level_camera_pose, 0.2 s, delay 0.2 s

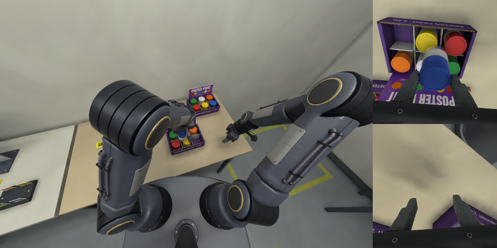R 244 670 368, -22 96 14, -54 0 -84, 59. L -25 604 371, -8 97 25, -95 0 -30, 51. Base. Head -1 55. Camera 788, 0 82 57, 100 0 0
R561667342478596514446500416059 L494651343492597525405500470051 B500500500 E500500

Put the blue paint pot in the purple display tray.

R561668342 L517654345492597525405500470042
